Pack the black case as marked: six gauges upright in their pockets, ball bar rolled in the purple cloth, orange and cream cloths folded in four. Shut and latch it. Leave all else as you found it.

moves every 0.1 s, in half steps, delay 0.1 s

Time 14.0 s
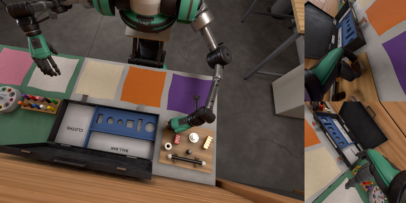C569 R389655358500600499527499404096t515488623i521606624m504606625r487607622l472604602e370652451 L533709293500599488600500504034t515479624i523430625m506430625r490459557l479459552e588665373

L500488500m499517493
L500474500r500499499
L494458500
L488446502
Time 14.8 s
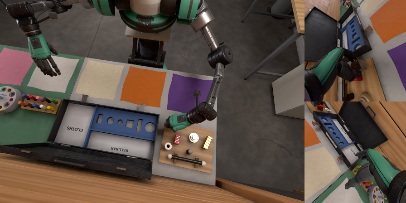C569 R389655358500600500527499404096t515488623i521606624m504606625r487607622l472604602e370652451 L528694293501599488600500504034t515479624i523430625m505430625r490458556l478459551e587661370

L436466505500506500500
L420484506500508500500
L408496506500510500500
L408498506500512500500e451496473
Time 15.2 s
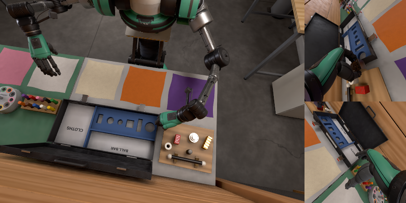C569 R389655358500600500527500404096t515488623i521606624m504606625r487607622l472604602e370652451 L514690294500599488600500499034t516479624i523430625m505430625r490458556l478459551e579660366

L408496506500512500500
L408496508500510500500
L406496508500510500500
L408496508500510502500
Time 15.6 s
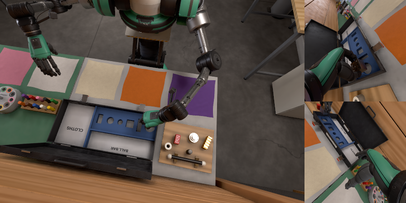C569 R389655358500600500527500404096t515488623i521606624m504606625r487607622l472604602e370653450 L495690296500599489600499491034t516479624i523430625m505430625r490458556l478459551e568659361

L408496508500512502500
L408496506498510500500
L422510504498508500500
L444526505
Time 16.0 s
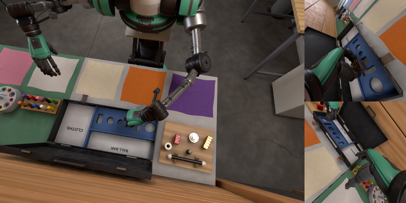C569 R389655358500600500527500404096t515488623i521606624m504606625r487607622l472604602e370653450 L477690297499599488599500484034t516479624i523430625m505430625r490458556l478459551e554657358

L464536503t502464486i498519494r500499499
R502498500 L474536503
L484534502
L494534502
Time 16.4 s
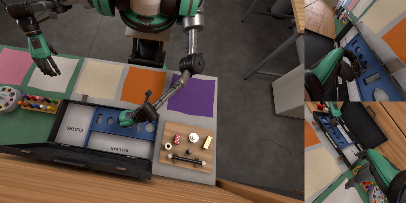C569 R389655358500600500527500404096t515488623i521606624m504606625r487607622l472604602e370652450 L471698298498599489599500484034t515478624i523430625m505430625r490457556l478459551e549660358

L500522500
hold
hold
hold
hold
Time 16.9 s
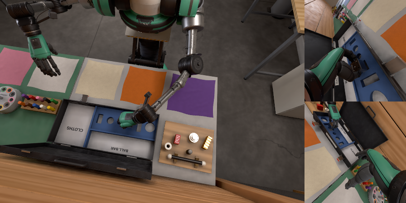C569 R389655358500600500527499404096t515488623i521606624m504606625r487607622l472604602e370652450 L471701298498599488599500484034t515478624i523430625m505430625r490457556l478459551e549661359

hold
L500496502
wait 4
L496500504
L494504506
L496508504
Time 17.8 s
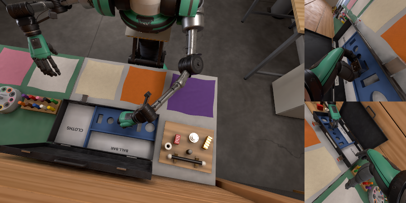C569 R389655358500600500527499404096t515488623i521606624m504606625r487607622l472604602e370652450 L470701298498599488599500484034t515478624i523430625m505430625r490457556l478459551e549662359

L500508502
L500510500
L500510500
L500510500
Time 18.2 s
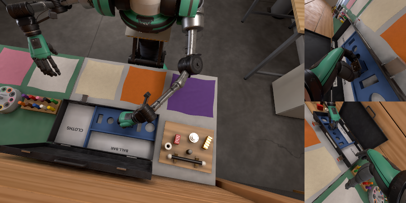C569 R389655358500600500527499404096t515488623i521606624m504606625r487607622l472604602e370652450 L470704298498599488599500484034t515478624i523430625m505430625r490457556l478459551e548662359

L500510502
L500508502
L502506502
L500504500
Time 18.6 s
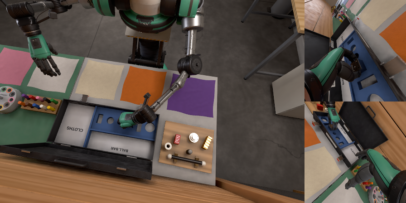C569 R389655358500600500527499404096t515488623i521606624m504606625r487607622l472604602e370652450 L470706298498599488599500484034t515478624i523430625m505430625r490457556l478459551e548663360

L500506500
L500504500
L502504500
hold
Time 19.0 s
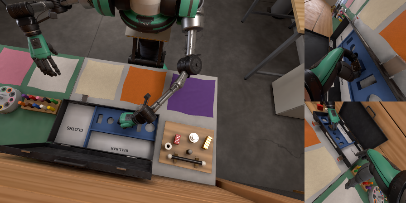C569 R389655358500600500527499404096t515488623i521606624m504606625r487607622l472604602e370652450 L470708298498599488599500484034t515478624i523430625m505430625r490457556l478459551e548664360

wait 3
L500498502
L500500502
L500502502
L500502500
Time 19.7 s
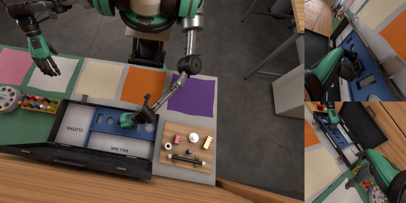C569 R389655358500600500527499404096t515488623i521606624m504606625r487607622l472604602e370652450 L470708298498599488599500484034t515478624i523430625m505430625r490457556l478459551e548664360

hold
L500500500
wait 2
L500500502t502477494i499512497m500511496
Lt500496500i500502500m500502500
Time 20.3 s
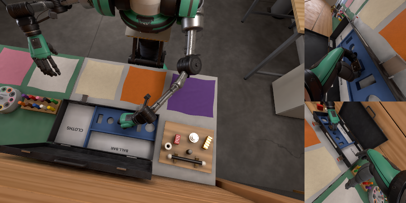C569 R389655358500600500527499404096t515488623i521606624m504606625r487607622l472604602e370652450 L470709298498599488599500484034t515479624i523430625m505430625r490457556l478459551e548664360

Lt500501500i500499500m500499500
Li500498500m500498500
Lt500500499i500497500m500498500
L500500500t500501500i500497500m500497500
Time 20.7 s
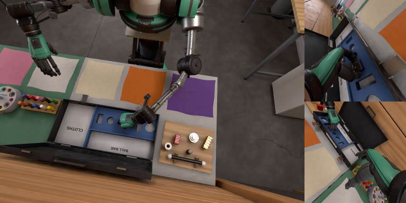C569 R389655358500600500527499404096t515488623i521606624m504606625r487607622l472604602e370652450 L470709298498599488599500484039t515482624i523428625m506428625r490457556l478459551e548664360

Lt500506500i500491500m500493500r500501502l500501502
Li500489500r500501503l501503503
Lt500503500i501490500r500502507l500502505
Li501494500m501499500r500501506
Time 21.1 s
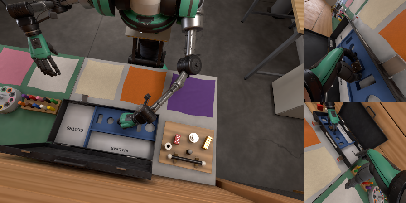C569 R389655358500600499527499404096t515488623i521606624m504606625r487607622l472604602e370652450 L470709298498599488599500484052t514487624i523418625m506421625r490459559l479461554e548664360

Lt501499500l500500502
Lr500500502l501500502
Li501500500r500500502
Li500501500r500500502
Li500502500r500500502l500500502
Li500503500
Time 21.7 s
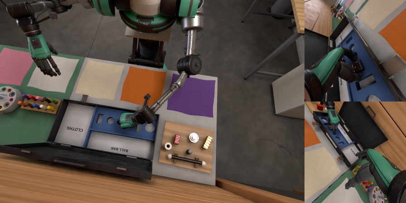C569 R389655358500600499527499404096t515488623i521606624m504606625r487607622l472604602e370652450 L470709298498599488599500484052t515486624i524417625m507421625r490460566l479461559e548664360

hold
L502502500i500503500
Le504494498
hold
Li500503500
